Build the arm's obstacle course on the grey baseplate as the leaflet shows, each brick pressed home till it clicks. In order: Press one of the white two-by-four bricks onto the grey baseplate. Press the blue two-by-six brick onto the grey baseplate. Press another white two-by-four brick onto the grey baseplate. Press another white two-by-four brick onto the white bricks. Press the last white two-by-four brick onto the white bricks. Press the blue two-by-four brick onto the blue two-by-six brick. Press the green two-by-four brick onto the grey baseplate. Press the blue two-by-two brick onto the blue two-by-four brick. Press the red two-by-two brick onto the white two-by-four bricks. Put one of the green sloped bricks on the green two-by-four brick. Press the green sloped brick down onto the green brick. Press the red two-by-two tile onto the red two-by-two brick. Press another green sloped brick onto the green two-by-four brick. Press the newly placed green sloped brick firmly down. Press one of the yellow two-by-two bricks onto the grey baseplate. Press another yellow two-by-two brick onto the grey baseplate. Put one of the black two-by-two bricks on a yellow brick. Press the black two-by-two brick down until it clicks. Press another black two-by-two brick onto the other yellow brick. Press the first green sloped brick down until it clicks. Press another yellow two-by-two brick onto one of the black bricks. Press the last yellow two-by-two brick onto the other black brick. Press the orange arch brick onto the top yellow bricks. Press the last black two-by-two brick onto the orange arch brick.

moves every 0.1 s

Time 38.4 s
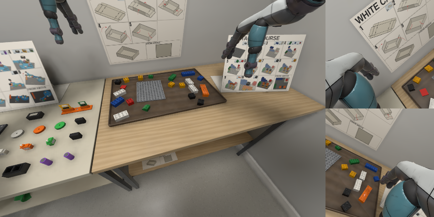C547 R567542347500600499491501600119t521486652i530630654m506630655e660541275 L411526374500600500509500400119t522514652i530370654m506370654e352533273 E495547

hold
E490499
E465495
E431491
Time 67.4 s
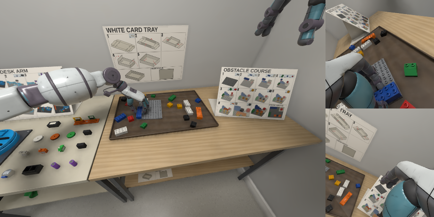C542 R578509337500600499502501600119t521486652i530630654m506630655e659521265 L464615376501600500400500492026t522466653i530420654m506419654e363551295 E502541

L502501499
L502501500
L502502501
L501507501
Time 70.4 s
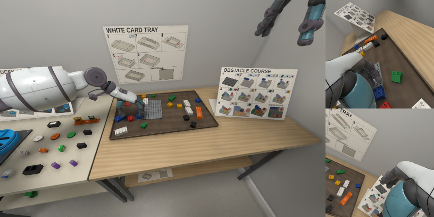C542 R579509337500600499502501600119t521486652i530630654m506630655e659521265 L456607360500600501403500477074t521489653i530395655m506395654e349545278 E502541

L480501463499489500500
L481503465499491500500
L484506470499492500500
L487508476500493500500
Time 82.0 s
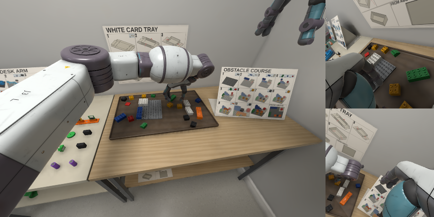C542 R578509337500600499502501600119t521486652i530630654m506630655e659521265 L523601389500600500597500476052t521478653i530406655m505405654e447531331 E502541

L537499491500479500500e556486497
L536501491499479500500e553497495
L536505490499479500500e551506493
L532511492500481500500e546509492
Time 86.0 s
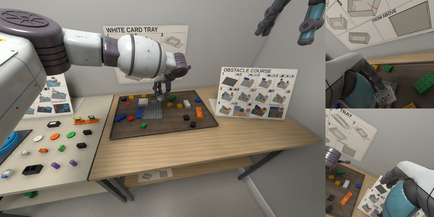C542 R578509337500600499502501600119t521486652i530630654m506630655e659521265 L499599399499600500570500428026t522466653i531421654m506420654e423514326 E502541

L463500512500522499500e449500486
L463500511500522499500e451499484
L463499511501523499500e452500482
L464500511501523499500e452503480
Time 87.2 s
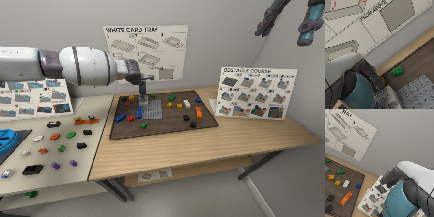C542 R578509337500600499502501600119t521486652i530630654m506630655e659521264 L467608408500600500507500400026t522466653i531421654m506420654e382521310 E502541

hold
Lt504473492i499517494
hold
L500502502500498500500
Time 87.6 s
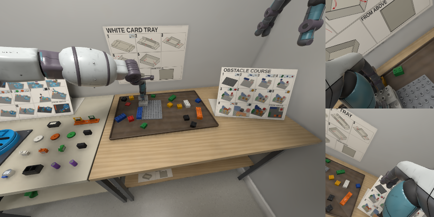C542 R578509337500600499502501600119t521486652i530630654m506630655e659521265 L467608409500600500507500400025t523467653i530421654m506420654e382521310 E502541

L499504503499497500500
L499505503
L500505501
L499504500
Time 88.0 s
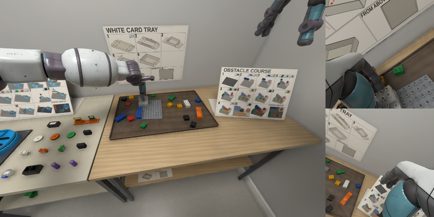C542 R578509337500600499502501600119t521486652i530630654m506630655e659521264 L466610409500600499510499400025t523467653i530421654m506420654e383522311 E502541

hold
L499502499
L500502498
L501502499
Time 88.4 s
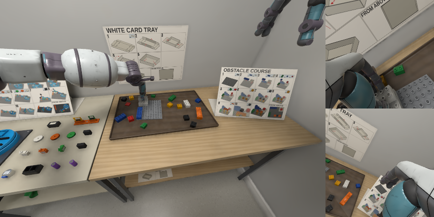C542 R578509337500600499502501600119t521486652i530630654m506630655e659521265 L466610409500600499510499400025t523466653i530421654m506420654e383522311 E502541

L502502499
L502502501
L502503502
L500503502
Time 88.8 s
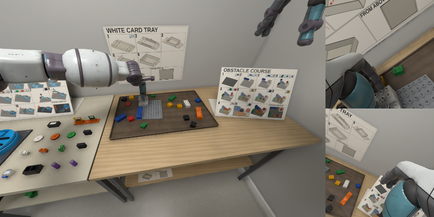C542 R578509337500600499502501600119t521486652i530630654m506630655e659521265 L467610410500600499509499400025t522467653i530421654m506420654e383522311 E502541

L499504502
L499508501
L499513499e502503502
L499516499e502504502
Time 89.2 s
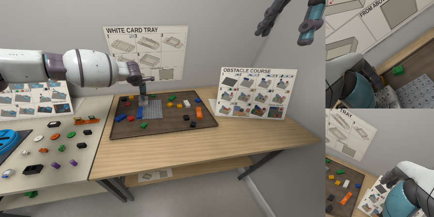C542 R578509337500600499502501600119t521486652i530630654m506630655e659521265 L466611410501600500509499400025t522467653i530421654m506420654e384522312 E502541

L499519499499500501500t502473492e502506502
L499519500
L499515500
L498509499
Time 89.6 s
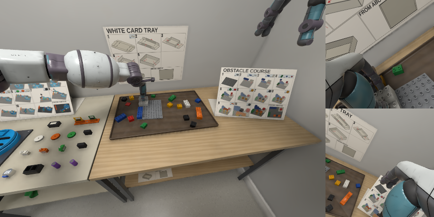C542 R578509337500600499502501600119t521486652i530630654m506630655e659521265 L467612410500600499509499400025t522466653i530421654m506420654e384523313 E502541

L498503499
L499502500
hold
hold
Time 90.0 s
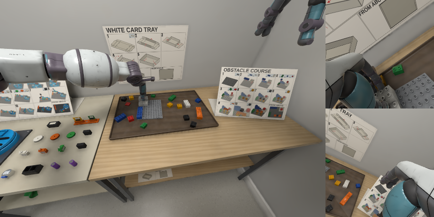C542 R578509337500600499502501600119t521486652i530630654m506630655e659521265 L466611410500600499509499400026t522466653i530421654m506420654e384522312 E502541

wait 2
L499501500t501480494i499513496m500506498
L499500500t500493499i500504499m500502500
Lt500501500i501500500m500499500
Li500499500
Lm500499500
Lt500500499i500499500m500499500
L500499500t500502500i500497500m500497500
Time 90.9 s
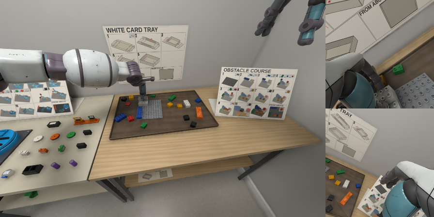C542 R578509337500600499502501600119t521486652i530630654m506630655e659521265 L466611410500600498509498400031t522469653i530418654m506418654e384522311 E502541

L501496500t500506500i500492500m500492500
L502490500t500509500i500489500m500490500
L507484499t500511500i500488500m500489500e503490500
L521482498500499500500t500511500i500489500m500489500e513488506
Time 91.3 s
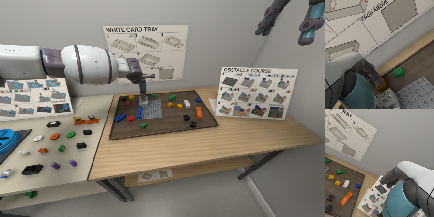C542 R578509337500600499502501600119t521486652i530630654m506630655e660520265 L468606409500600499510499400053t522479653i530405654m505406654e384520311 E502541

L536483496t500511500i500489500m500489500e523490512
L549489495500499500500t500511500i500489500m500489500e531492516
L556495495500498500500t500510500i500490500m500490500e540495520
L558498495e543497520
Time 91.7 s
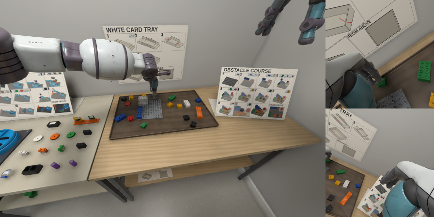C542 R578509337500600499502501600119t521486652i530630654m506630655e659521265 L486602408500600499512499401078t522491653i530393655m505393654e396516318 E502541

L558500495501498500500e543499518
L558500494501498500500e546499517
L558500494e548502516
L557501494500498500500e547502513
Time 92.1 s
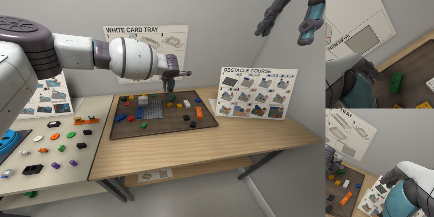C542 R578509337500600499502501600119t521486652i530630654m506630655e659520265 L514602405500600499514499401083t522494653i530390655m505390654e416516325 E502541

L557502494e550503512
L558502495501499500500e550505510
L555506494501498500500e550508508
L546514495e543509505
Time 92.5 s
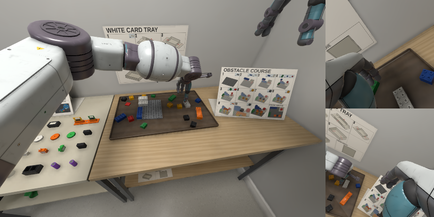C542 R578509337500600499502501600119t521486652i530630654m506630655e659521265 L538604403500600499517499402083t522494653i530390655m505390654e437519330 E502541

L534519497501499500500
L519519499
L507516499
L501510500
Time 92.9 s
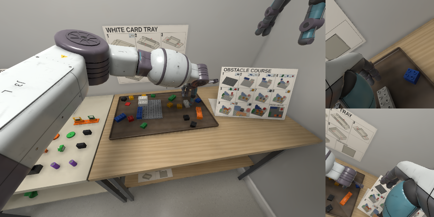C542 R578509337500600499502501600119t521486652i530630654m506630655e659521265 L545611402500600500518500402083t522494653i530390655m505390654e447523331 E502541

hold
hold
hold
L500506500t500494500i500504500m500504500
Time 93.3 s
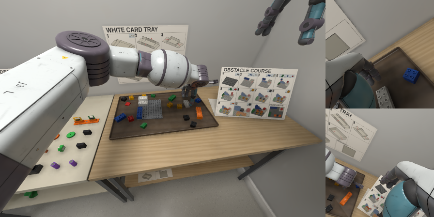C542 R578509337500600499502501600119t521486652i530630654m506630655e659521265 L545612402500600500518500402083t522494653i530391655m505390654e447524331 E502541

L500512501t500493500i500505500m500505500
L500514501t500493500i500505500m500505500
L500511501t499495500i500505500m500505500
L500507500t499495500i500505500m500505500
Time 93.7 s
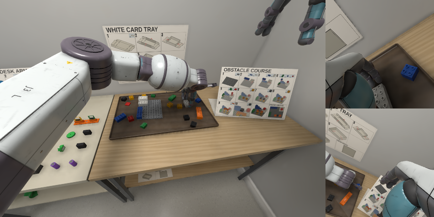C542 R578509337500600499502501600119t521486652i530630654m506630655e659521265 L545617402500600500518500402068t521486653i530397654m505397654e448527331 E502541

L501503499i500505500m500505500
Lt500496500i500505500m500505500
L500500500t500496500i500505500m500505500
Lt500501500i500501500m500501500
Lt501491500i500505500m500502500
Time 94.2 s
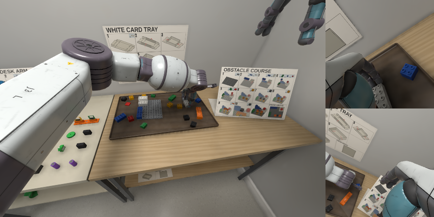C542 R578509337500600499502501600119t521486652i530630654m506630655e659521265 L545617402500600500518500402061t521484653i530402655m506402654e448528331 E502541

Lt501480498i500511499m500505499
L500499500t502471495i500517497m501508498
L500491500t502474495e500491499
L499480500500499500500t502472495i499519497m500511498e500486499
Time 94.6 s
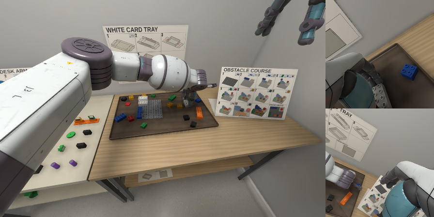C542 R578509337500600499502501600119t521486652i530630654m506630655e659521264 L545616402500600500518500402058t521481653i530403655m506402654e448527331 E502541

L493468499500496500500e494481498
Re500501500 L484464498500492500500e490479497
L474467500500486500500e488480497
L465478499499482501500e485486497
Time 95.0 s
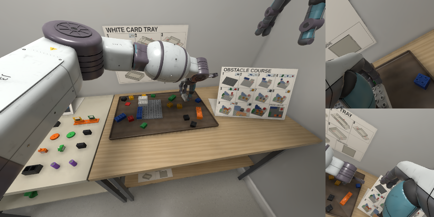C542 R578509337500600499502501600119t521486652i530630654m506630655e659520265 L539602402501600501529500404058t521481653i530403655m505403654e444518330 E502541

L460489499499479501500e485492498
L459497499500478501500e485496498
L459500499500478501500e486496498
L459501499499478501500e486498498
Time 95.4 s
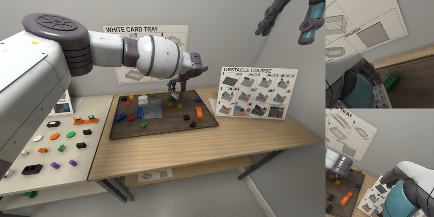C542 R578509337500600499502501600119t521486652i530630654m506630655e659520264 L525599402501600501554500416058t521481653i530403655m505403654e437516329 E502541

L459499499499478501500e485500498
L458503498499478501500e487502499
L459500500499478501500
L459501499499478501500
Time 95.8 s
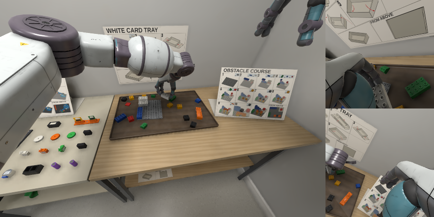C542 R578510337500600499502501600119t521486652i530630654m506630655e660521264 L505600401501600501580500440058t521481653i530403655m505403654e430517328 E502541

L458502499499477501500
L458501499500477501500e485502497
L458501499500478501500e484502497
L459501499499478501500e485505497
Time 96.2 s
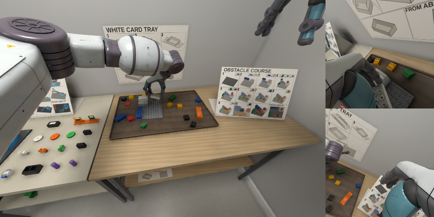C542 R578509337500600499502501600119t521486652i530630654m506630655e659521264 L488600400500600501595500469058t521481653i530403655m505403654e423518327 E502541

L459501499499478500500e486501497
L460505498499479500500e489493496
L465508500500481501500e493494497
L472514500499485501500
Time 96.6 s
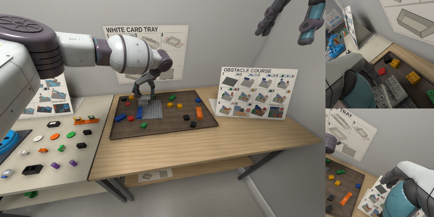C542 R578509337500600499502501600119t521486652i530630654m506630655e660520265 L471601400501600501600499500058t521481653i530403655m505403654e417516326 E502541

L483518500499491501500
L492517500500496501500
L498511500
hold
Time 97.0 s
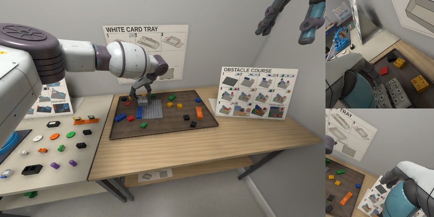C542 R578509337500600499502501600119t521486652i530630654m506630655e659520264 L467607400500600500600500508058t521481653i530403655m505403654e416520326 E502541

hold
hold
L499502503
L499505506499501499500
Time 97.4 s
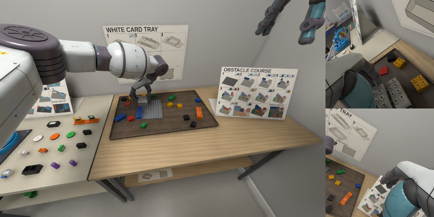C542 R578509337500600499502501600119t521486652i530630654m506630655e659520265 L466608400500600501600500508058t521481653i530403655m505403654e417521326 E502541

L499506505
L500505503500500500500t501472495m501510498
L499503502
L499502502
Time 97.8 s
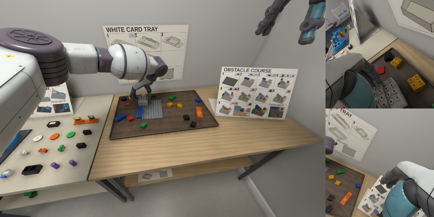C542 R578509337500600499502501600119t521486652i530630654m506630655e659520264 L466610402500600500600500508058t521481653i530403655m506403654e417522326 E502541

L499501500
L499501498
L500501498
L502501498
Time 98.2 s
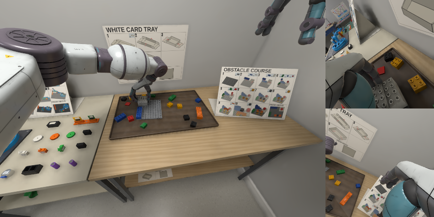C542 R578509337500600499502501600119t521486652i530630654m506630655e659520265 L466610402500600500600500508058t521481653i530403655m506403654e417522326 E502541

L503501500
hold
L501501502
L500502503
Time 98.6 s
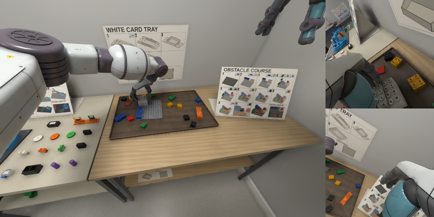C542 R578509337500600499502501600119t521486652i530630654m506630655e659520265 L466610402500600500600500508058t520481653i530403655m506403654e417523327 E502541

L499507501
L499512499e502502501
L499515499
L499518499
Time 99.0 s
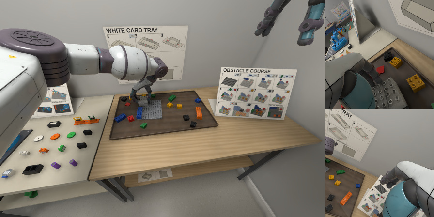C542 R578509337500600499502501600119t521486652i530630654m506630655e659521265 L466611403500600500600500508057t520481653i530404654m506403654e418523327 E502541

L499518500
L499514500
L499508499
L499502499
L499501500
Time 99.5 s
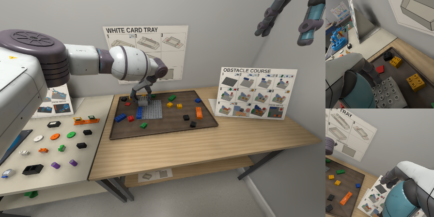C542 R578509337500600499502501600119t521486652i530630654m506630655e659521265 L466612402500600500600500508058t521481653i530404654m506403654e418523327 E502541

hold
hold
hold
hold
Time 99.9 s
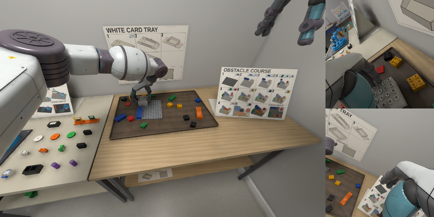C542 R578509337500600499502501600119t521486652i530630654m506630655e659521265 L466612402500600500600500508058t521481653i530404654m506403654e418523327 E502541

L500501500t502479497i500514498m500508499
Lt501493500i500505500m500503500
L500500500t500501500i500499500m500499500
hold
Li500499500m500499500
Lt500500499i500499500m500499500
L500499500t500502500i500497500m500497500
L500497500t500507500i500493500m500493500
L500492500
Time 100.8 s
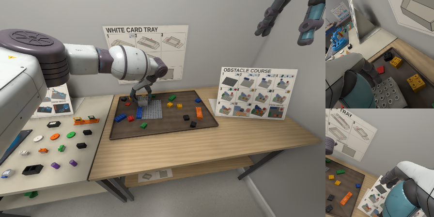C542 R578509337500600499502501600119t521486652i530630654m506630655e659521264 L466611402500600500600500508068t520486653i530398655m506398655e418523327 E502541

L500487500t501504500m500497500
L500485500t501501500i500499500
L500486500
L500492500t500499500
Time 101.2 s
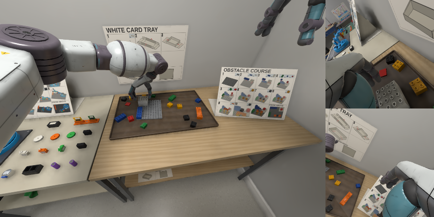C542 R578509337500600499502501600119t521486652i530630654m506630655e659521264 L466605402500600500600500508075t521490653i530395655m506395655e417520326 E502541

hold
hold
L500500500
L500499500t500498500i500502500m500502500
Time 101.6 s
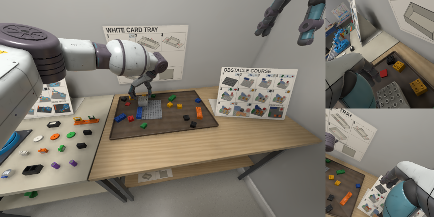C542 R578509337500600499502501600119t521486652i530630654m506630655e659521264 L466605402500600500600500508074t521489653i530395655m506395655e417520326 E502541

L499493498500501500500t500495500i500505500m500505500e498493498
L496487496500503500500t500492500i500508500m500508500e493488496
L490485488500508500500t500490500i500510500m500510500e479485491
L483488480500513500500t500489500i500511500m500511500e466485486
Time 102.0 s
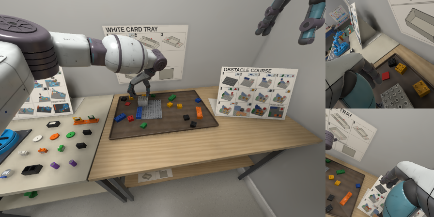C542 R578509337500600499502501600119t521486652i530630654m506630655e659520264 L464600399500600500600500502058t521482653i530403655m506403655e412516324 E502541

L477492474500517500500i500505500m500505500e457485481
L474498471500519500500t500498500i500504500m500504500e453487477
L474499470500520500500t500502500i500501500m500501500
L475500470499520500500t500498499i500504499m500503499
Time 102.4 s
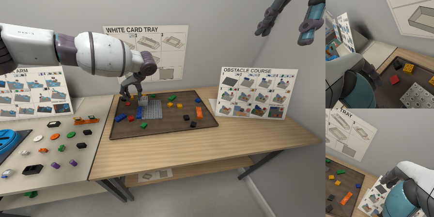C542 R578509337500600499502501600119t521486652i530630654m506630655e660521264 L454598388499600501597501475046t521476653i530410655m506410655e394510315 E502541

L474500470499520499500t500499500i500501500m500501500
L474502469499520499500i500501500e454497468
L474506470500520500500t500496500i500502500m500501500e455498466
L476512471500519500500t500499500i500499500m500499500e460504468
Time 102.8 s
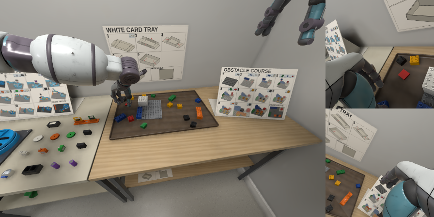C542 R578509337500600499502501600119t521486652i530630654m506630655e660521264 L443599375500600500585501447042t522474653i530412654m506411655e374509301 E502541

L481520477499514500500m500499500e468509475
L487527485499510500500e481513486
L493526493e491512495
L498520497500502499500e495509498
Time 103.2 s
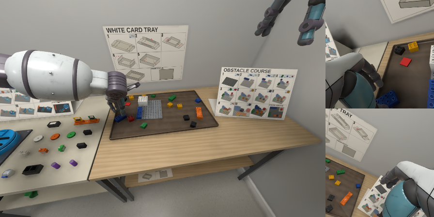C542 R578509337500600499502501600119t521486652i530630654m506630655e660521264 L437609367499600500575500434043t521473653i530410654m506410655e365513294 E502541

L500510499
hold
hold
hold
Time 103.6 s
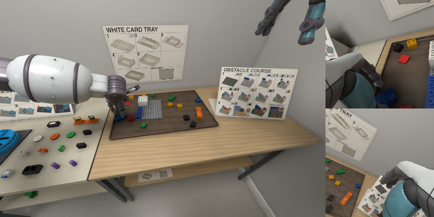C542 R578509337500600499502501600119t521486652i530630654m506630655e659520265 L437611367500600500574500433043t521474653i530410654m506410655e365514294 E502541

L500508502t500499500i500501500m500502500
L500515503500499500500t500498500m500501500
L500515502t500494499i500504499m500502499
L500510501t500499500i500501500m500501500
